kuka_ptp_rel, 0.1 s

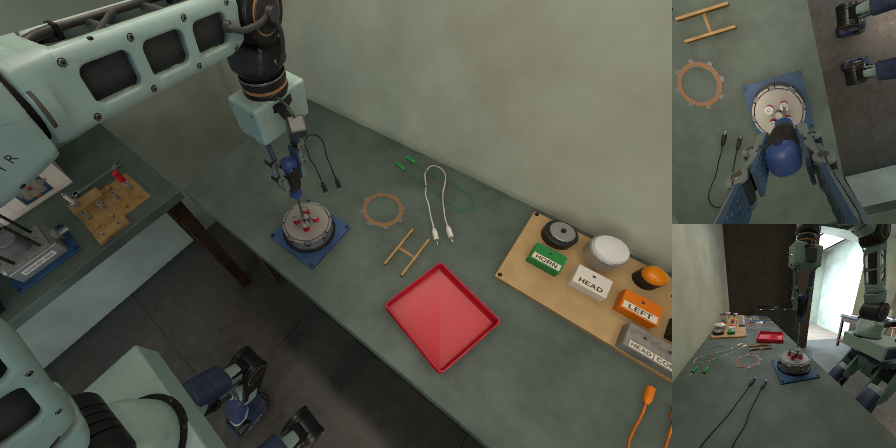R joints -6 19 6 80 0 81 100, 522 96 263, -1 3 -100, -100 -2 1, 31. Torso joints 301. Base. Camera 316 -253 689, 35 41 -84, 66 -75 -9

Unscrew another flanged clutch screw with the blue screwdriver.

PTP_REL {A1 -0.15, A2 -0.16, A3 0.04, A4 0.25, A5 -0.35, A6 -0.30, A7 10.74}
GRIP(1.1)
